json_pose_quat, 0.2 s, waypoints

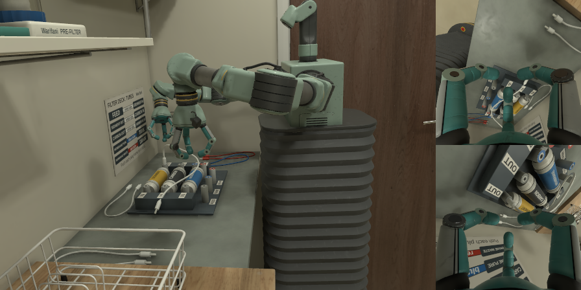R 609 -167 164, -9 54 -84, -4 84 54, 33, tips 0 -24 133, 21 12 133, -21 12 132. L 411 369 250, -1 -1 -100, 64 77 -1, 32, tips 0 24 133, 21 -12 133, -21 -12 133. Base. Camera 269 1345 552, 7 -96 -27, -100 -5 -6
{"right": {"position": [0.609, -0.167, 0.164], "rotation": [0.035, 0.033, -0.958, -0.283], "gripper": 0.033, "thumb": [0.000, -0.024, 0.133], "index": [0.021, 0.012, 0.133], "middle": [-0.021, 0.012, 0.132]}, "left": {"position": [0.411, 0.369, 0.250], "rotation": [0.003, -0.338, -0.941, 0.006], "gripper": 0.032, "thumb": [0.000, 0.024, 0.133], "index": [0.021, -0.012, 0.133], "middle": [-0.021, -0.012, 0.133]}, "base": [0.000, 0.000, 0.000]}

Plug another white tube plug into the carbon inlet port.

{"right": {"position": [0.609, -0.167, 0.163], "thumb": [0.000, -0.025, 0.133], "index": [0.022, 0.013, 0.133]}, "left": {"position": [0.427, 0.347, 0.241], "rotation": [0.002, -0.430, -0.902, 0.025]}}
